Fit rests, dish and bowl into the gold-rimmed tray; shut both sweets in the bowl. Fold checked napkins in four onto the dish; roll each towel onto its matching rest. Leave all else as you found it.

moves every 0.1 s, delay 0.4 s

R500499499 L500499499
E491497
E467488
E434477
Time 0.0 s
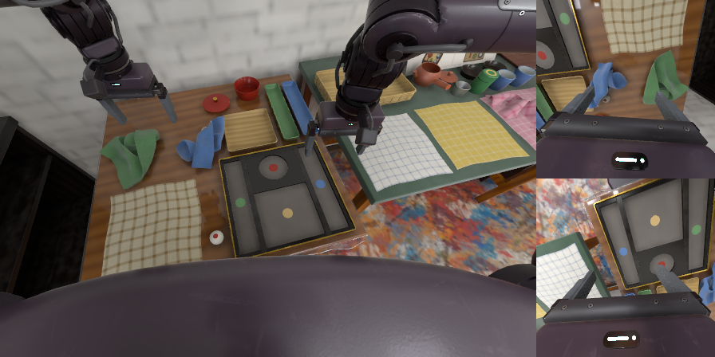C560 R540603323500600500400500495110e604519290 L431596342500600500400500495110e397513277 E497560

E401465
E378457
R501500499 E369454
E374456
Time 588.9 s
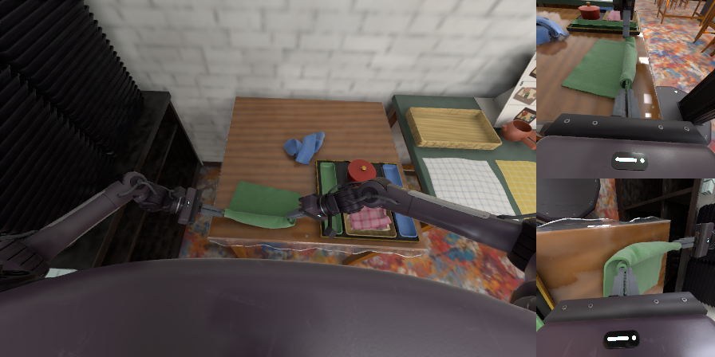C560 R519677311430571503429430504002e615588265 L462676314588547495493503400002e391598257 E503560

hold
hold
hold
L501501499
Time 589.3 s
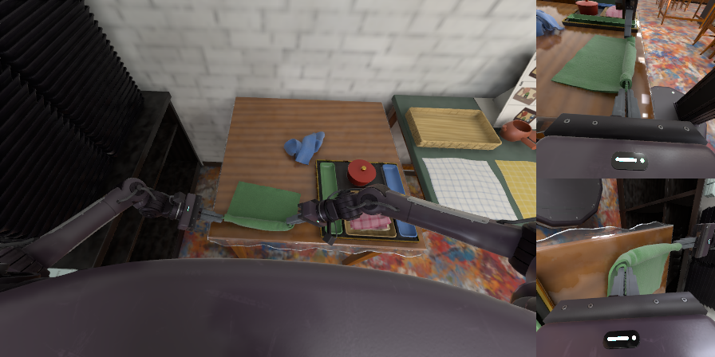C560 R519679308430572503429430504002e616589263 L462678311588547495494500400002e391599255 E503560

R500500500 L501504500e506506501
R499500501 L502505501e508508502
R499500501 L502505500e507506502
R500500500 Le505504502
hold
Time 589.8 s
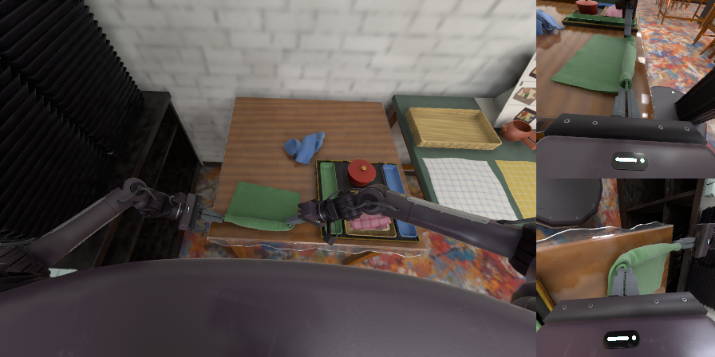C560 R519679308430572503429430504002e616589263 L462679311588547495494500400002e391600255 E503560

hold
R500500499500500500510
hold
hold
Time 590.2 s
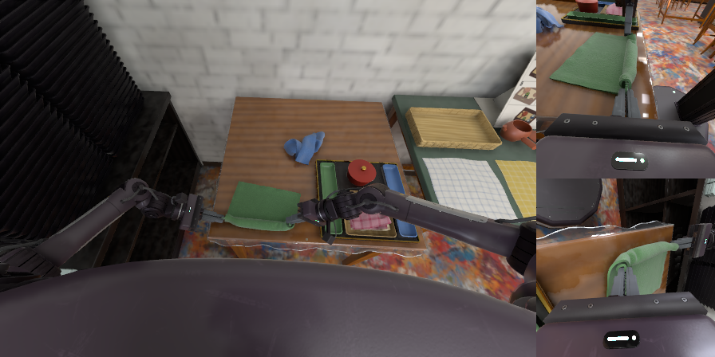C560 R519679309430572503429430504002e615589264 L462681311588547495494500400002e394602255 E503560

hold
hold
hold
hold
hold
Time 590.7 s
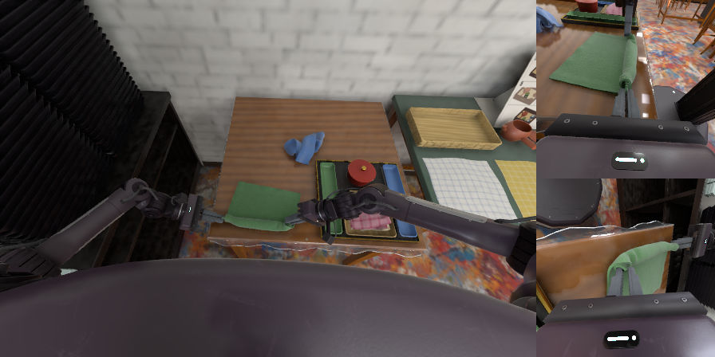C560 R519679309430572503429430504012e615589264 L462681311588547495494500400002e394602255 E503560

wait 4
R502498499
R504497499
R506496499
R507495499
R507494499
R507494499
R507494499
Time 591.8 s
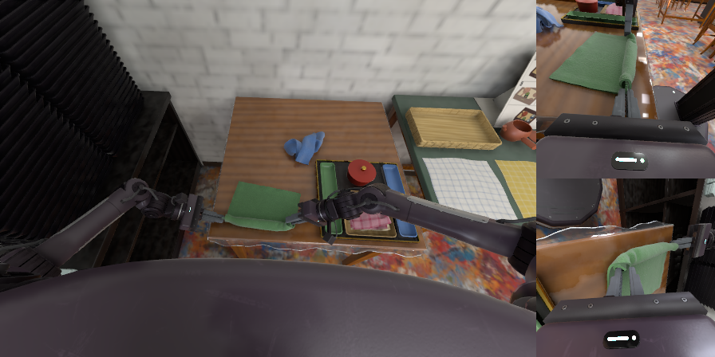C560 R520678309430572503429430504012e616588263 L462681311588547495494500400002e394602255 E503560

R507494499
R507494499
R506494499
R505495499
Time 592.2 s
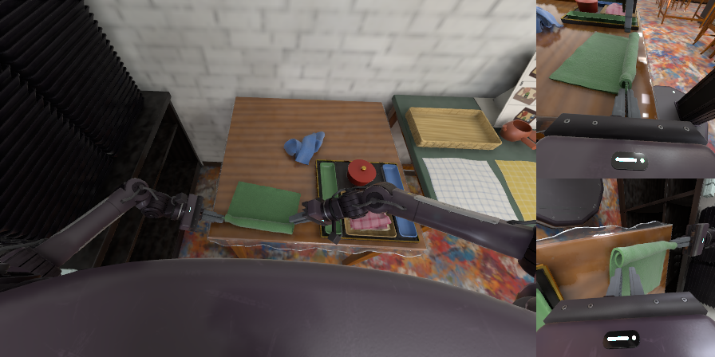C560 R522676308430572503429430504012e618587262 L462681311588547495494500400002e394602255 E503560

R504497499
hold
hold
R500499499
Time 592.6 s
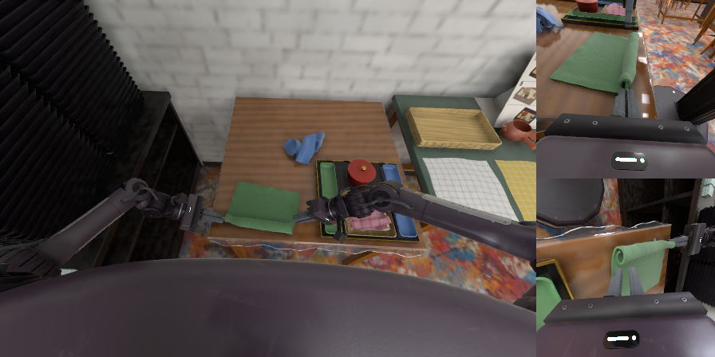C560 R525674308430572503429430504012e620584261 L462681311588547495494500400002e394602255 E503560

hold
hold
L501500499500500500510
hold
L500499499
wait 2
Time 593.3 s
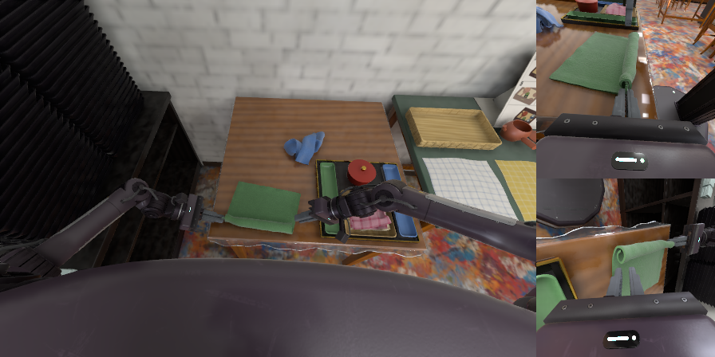C560 R526673308430572503429430504012e620584260 L462681311588547495494500400002e394602255 E503560

hold
hold
hold
hold
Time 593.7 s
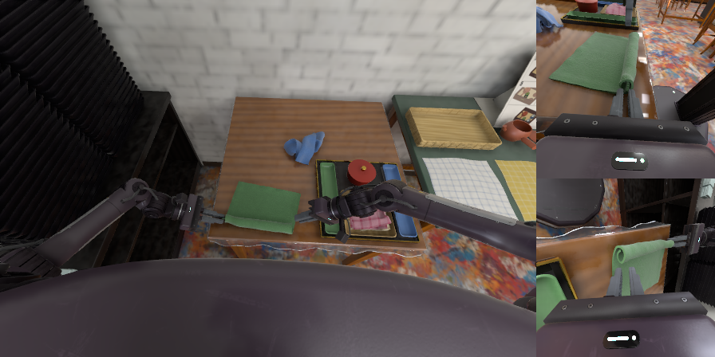C560 R526673308430572503429430504012e620584260 L462681311588547495494500400012e394602255 E503560

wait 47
L498498499501500501500
L496497499
L494496499501500501500
L493495500501501501500
L492495500501501502500
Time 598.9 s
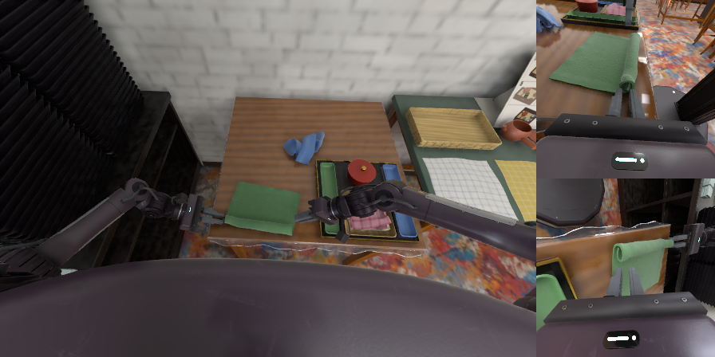C560 R526673308430572503429430504012e620584260 L462681311588547495494500400012e394602255 E503560

L492495500502501502500
L494496499
L496497500
L498498499
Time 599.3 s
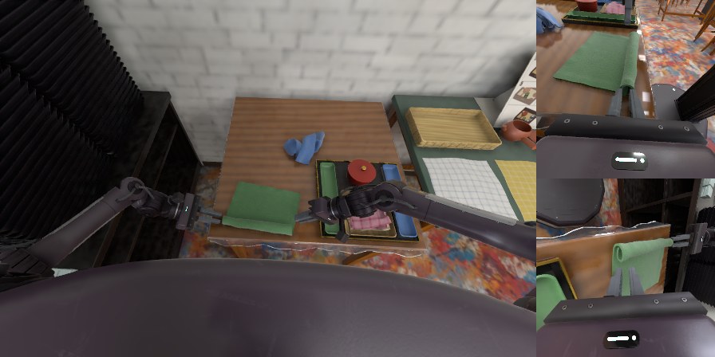C560 R526673308430572503429430504012e620584260 L460679311587549495494502400012e392601254 E503560

hold
hold
hold
R501498499503497499540 L500497499504502501540
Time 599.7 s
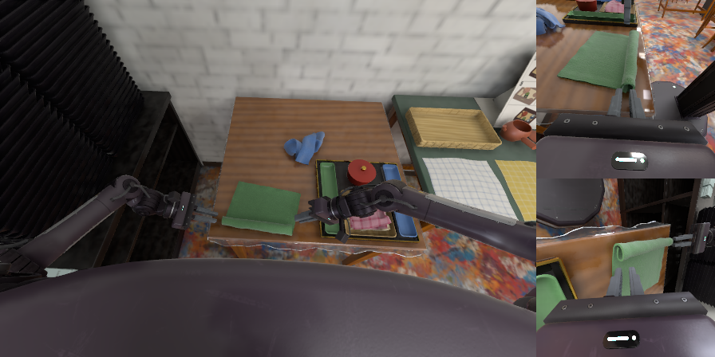C560 R526673308430572503429430504012e620584260 L457678312586550495493503400012e391599254 E503560

R501496499506494499500 L499495499508505502500
R501495498509491500500 L498493499512507502500
R501494497511488500500 L498492499515509502500
R501493498512488500500 L498491499516510503500
R502493499512488499500 L498491499515510503500
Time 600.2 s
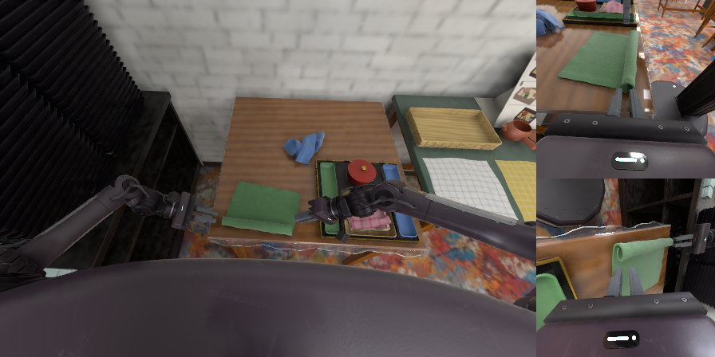C560 R526673308431572503428431502012e620584260 L457677311586551495492505400012e390599253 E503560

R502493498512488499500 L498490499515510503500
R501492498512488500500e502492503 L497490499515510503500
R501493498511488500500 L497491499515510503500
R502493499511488499500 L498491498515511503500
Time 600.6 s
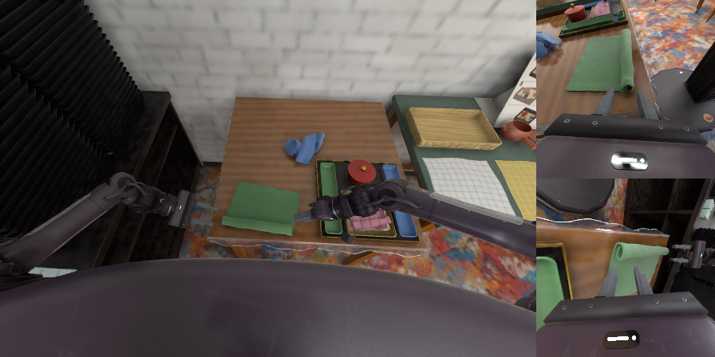C560 R527670308430572503429432479038e621582260 L456674311583555496478525406048e387595252 E503560

R502493498512488499500 L498491499515511503500
R501493499513487500500 L498492499515511502500
R501495498513487500500 L499493498514512502500
R501496498512487499500 L499495498514512501500
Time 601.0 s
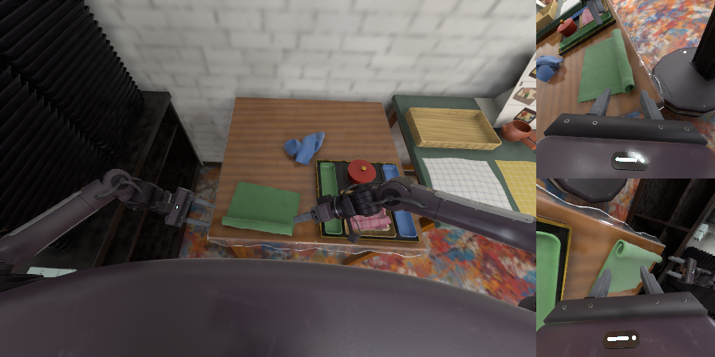C560 R527668308430572503435439455052e623579260 L455671311580560496463544418052e384591251 E503560

R501497499512488499500 L499496499514512500500
R501498499511489500500 L500497499514512500500
R501499499510490500500 L500498500514512500500
R500499499510490500500 L500499499514512500500
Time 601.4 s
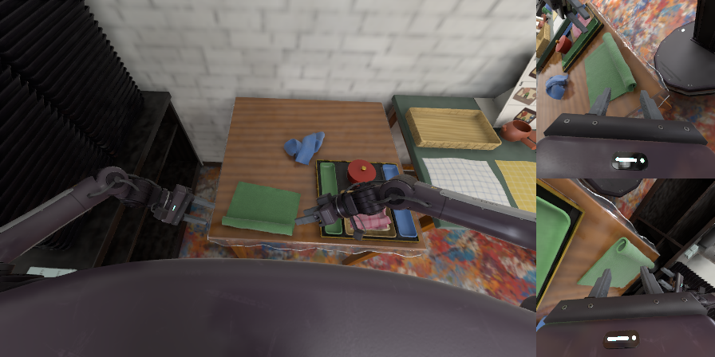C560 R528665307430572503446450432052e624577260 L454667311577564496448559438052e381586251 E503560

R500499499509490500500 L500499499514511499500
R501499499509490500500 L501498499515512499500
R500499499510491500500 L501499498514512500500
R500500499510491500500 L500499499514512500500
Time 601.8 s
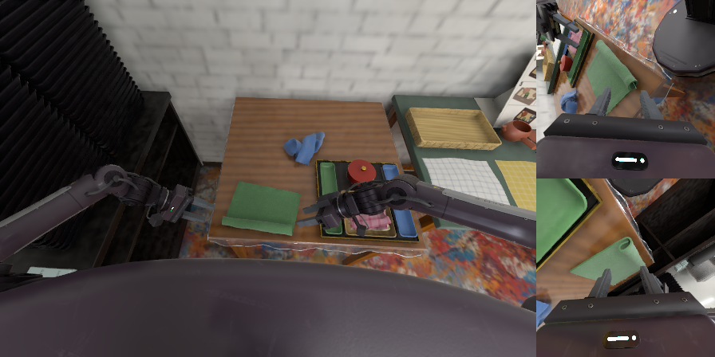C560 R528664307430572503459463417052e624576260 L454666311576565496439570462052e380585251 E503560

R501500498509491500500 L500498499514512499500
R500499499509491500500 L500498499514512499500
R500498499509490500500 L500499499514512500500
R500499499510490500500 L500499499514512500500
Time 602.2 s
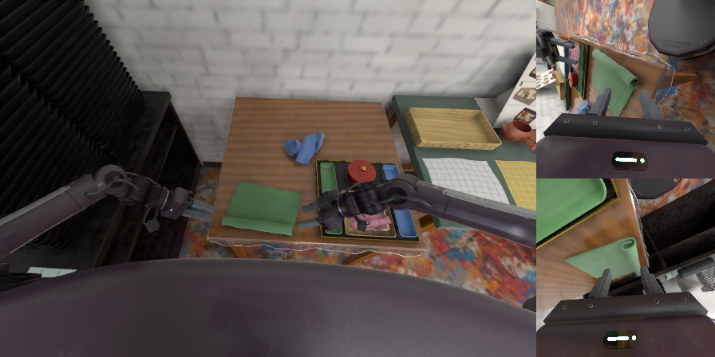C560 R528664307430571503472477407052e624575260 L454666311576565496435575490052e380583252 E503560

R501500499510491499500 L500499499514512499500
R501499499509491499500 L500499499514512499500
R500499499509491500500 L500499499514512500500
R500499499509491500500 L500498499514512500500
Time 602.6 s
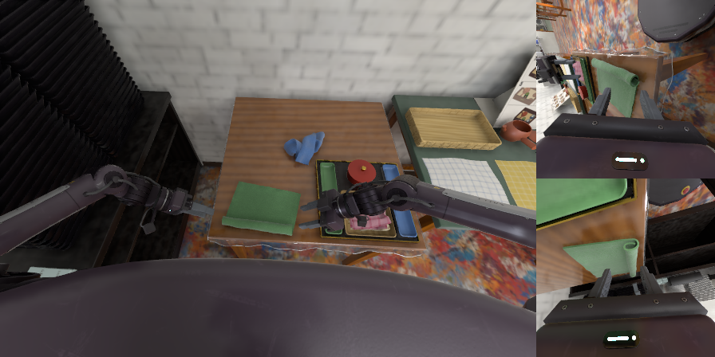C560 R528664307429571503486490401052e624575260 L454666311576565496436575519052e379582252 E503560

R501499499510491500500 L500498498514512500500
R501499499510490500500 L501499498514512499500
R500499498509490500500 L501499499514512499500
R500499499509491500500 L500498500514512500500
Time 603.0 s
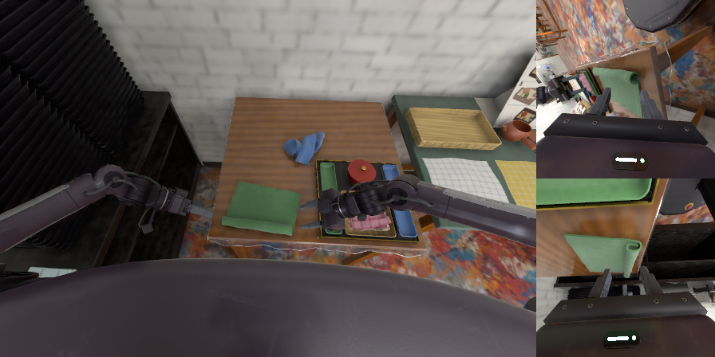C560 R528664307429571503500505400052e624574260 L454666311575566496443568546052e379581253 E503560

R500500499509491500500e500497504 L500498499514512500500
R501499499510491500500 L500499498514512499500
R500498499510491500500 L500499499514512499500
R500499498509491499500 L500498499514512500500
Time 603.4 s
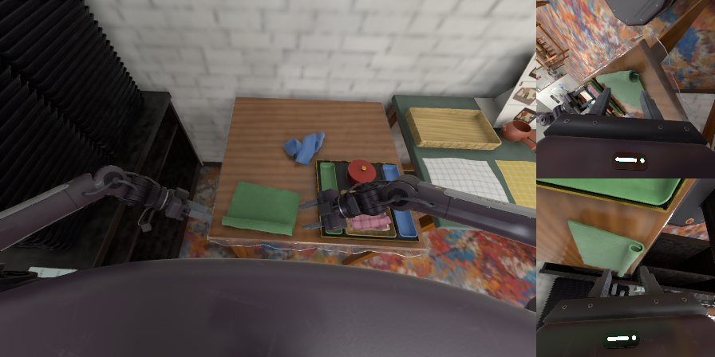C560 R528664307429570503515519403052e624574261 L454665311575566496454556569052e378580253 E503560

R500499499509491500500 L500498499514512500500
R501499499510490500500 L501499499514513499500
R501500499510491500500 L501499499514513499500
R500499499510491500500 L500499499514512500500
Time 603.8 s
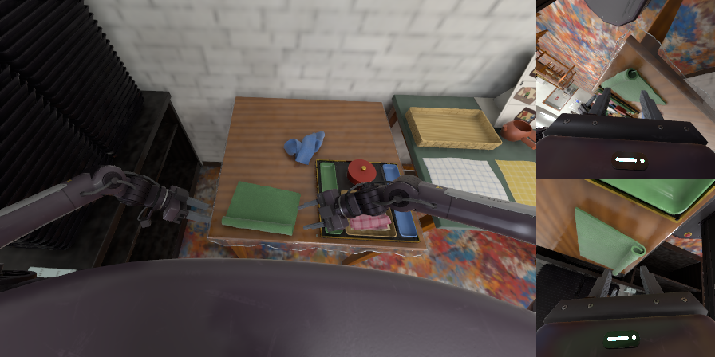C560 R528663306429570503528533410052e625572261 L454664311575566496469540586052e378578253 E503560

R500499498509491500500 L500498499514512500500
R501499498509491500500 L501498498514512499500
R501499499511490500500 L500499499514512499500
R500499499511490500500 L500499499513511500500
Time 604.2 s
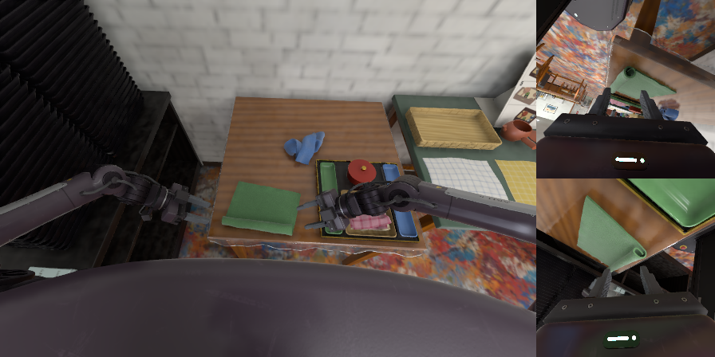C560 R528663306428570503540545420052e625572261 L454664311575566496488520597052e377577254 E503560

R500500499507493499500 L500499499508507500500
hold
R500499500500500500500
hold
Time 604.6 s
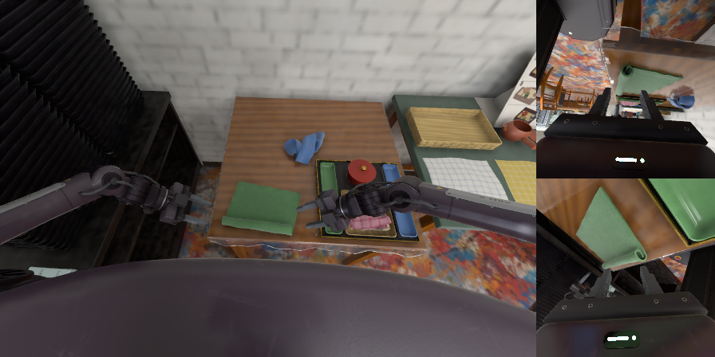C560 R528663306428569503551556435052e625572261 L454664310575567496506498600052e377576254 E503560

R501500499501499500500 L500499499501501500500
R501500498506495500500 L500500499506505500500
R500500499511490501500 L500500499511510499500
R500500499512488501500 L501499499513512499500
